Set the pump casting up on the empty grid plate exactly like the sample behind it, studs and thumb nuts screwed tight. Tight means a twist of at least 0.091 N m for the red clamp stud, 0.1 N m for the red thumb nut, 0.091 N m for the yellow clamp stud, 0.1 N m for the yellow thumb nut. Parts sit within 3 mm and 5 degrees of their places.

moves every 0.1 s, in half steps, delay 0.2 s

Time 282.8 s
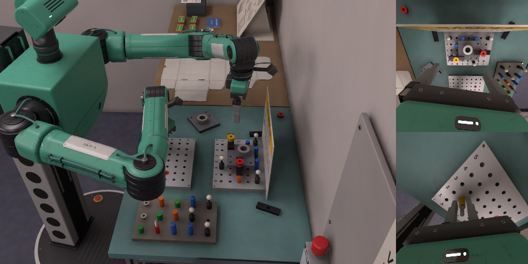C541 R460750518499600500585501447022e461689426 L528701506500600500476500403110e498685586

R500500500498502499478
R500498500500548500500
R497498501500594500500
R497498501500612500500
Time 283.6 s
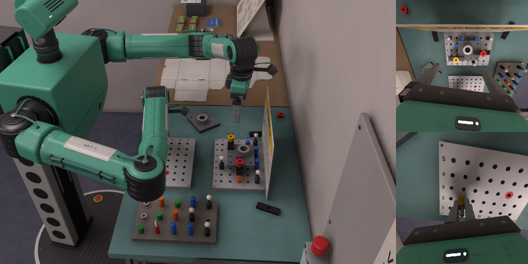C541 R460751518499600500503500400013e461691426 L528701506500600500476500403110e498685586

R496498502500616500500
R496498502500616500500
R496498502501616498500
R498498503500616500500
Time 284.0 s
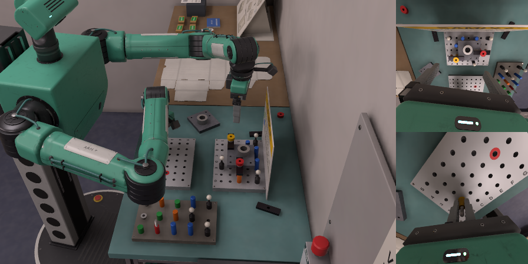C541 R460751518499600500424500435013e461694426 L528701506500600501476500403110e498685586

R498498503500616500500
R498498503500616500500
R499498502500616500500
R499498502500618500500
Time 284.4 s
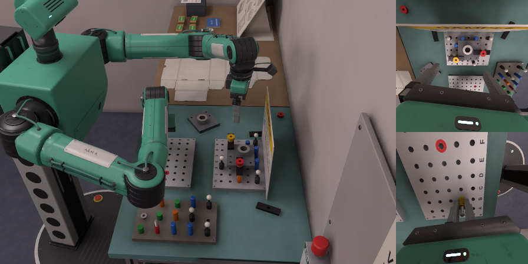C541 R460751518499600500402499519013e460697425 L528701506500600501476500403110e498685586

R499498502500618500500
R499498502500616500500
R499498502500616500500
R499498502500616500500
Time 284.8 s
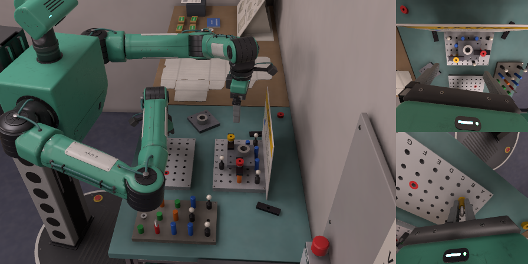C541 R460751518500600500454500589013e460701426 L528701506500600500476500403110e498685586

R499498502500616500500
R499498502500616500500
R499498502500616500500
R500498500500616500500
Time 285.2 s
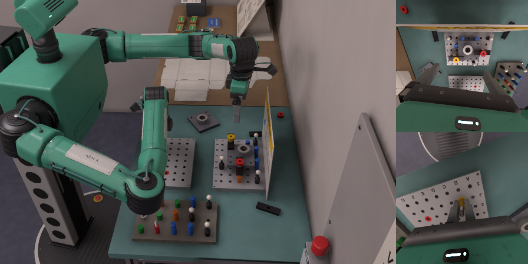C541 R460751518500600500541500591013e459706426 L528701506500600500476500403110e498685586

R500498500500610500500
R500498500500576500500
R500498500500538500500
R500498500500514500500
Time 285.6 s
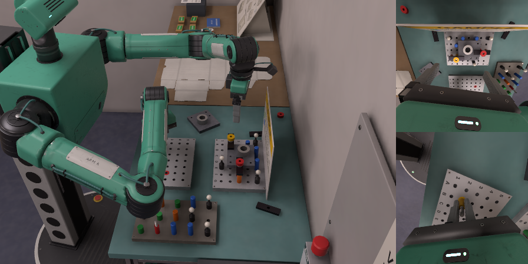C541 R460751518500600500593500538013e458710427 L528701506500600500476500403110e498685586

hold
hold
R500498500500450500510
R500498500500400500509
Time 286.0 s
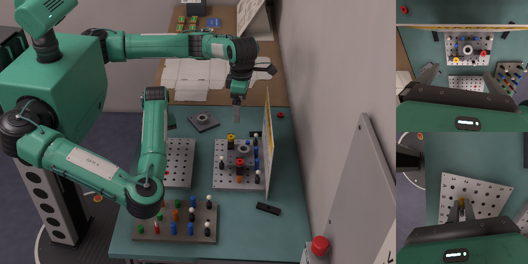C541 R460751518500600500595500532013e458711427 L528701506500600500476500403110e498685586

R498498499500382500500
R497498501500382500500
R497498501500384500500
R497498501500384500500
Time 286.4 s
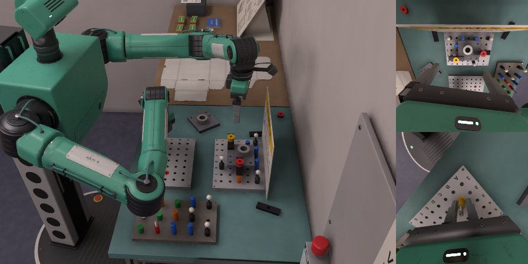C541 R460751518500600500541500591022e459706426 L528702506500600500476500403110e498685586

R498498499500384500500
R498498499500384500500
R497498501500384500500
R497498501500384500500e503476495
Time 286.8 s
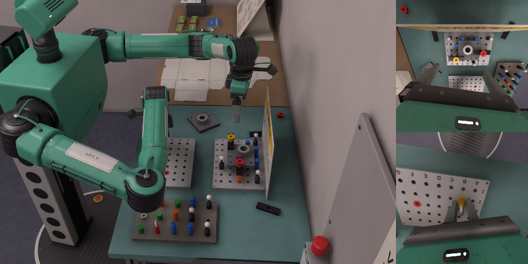C541 R460751518500600500454500589022e460701426 L528701506500600500476500403110e498685586

R497500501500384500500
R498498499500384500500
R498498499502384501500
R498498499502384501500
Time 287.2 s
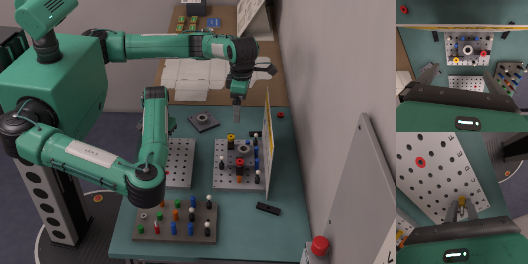C541 R460751518500600500402500520022e461696426 L528701506500600500476500403110e498685586

R497498501500384500500
R497498501500384500500
R497498501500384500500
R498500499500384500500
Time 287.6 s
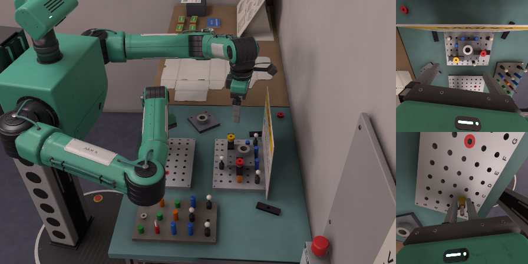C541 R460751518499600500424500436022e461694426 L528701506500600500476500403110e498685586

R498500499500384500500
R498498499500384500500
R497498501500384500500e501482498
R497498501500384500500
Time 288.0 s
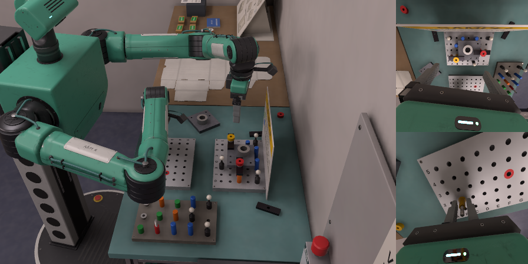C541 R460751518499600500503500400022e461691426 L528701506500600500476500403110e498685586

R497498501500384500500
R497498501500392500500
R498498499500428500500
R498498499500466500500
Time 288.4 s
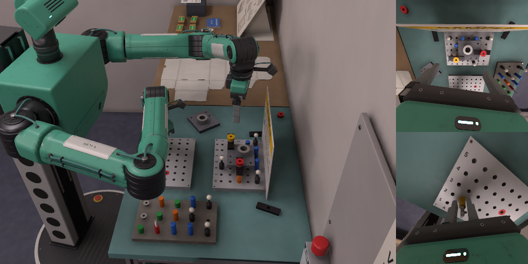C541 R460751518499600500578500438022e461688426 L528701506500600500476500403110e498685586

R498498499500486500500
R497500501500502500478
R497500501500548500500
R497498501500594500500
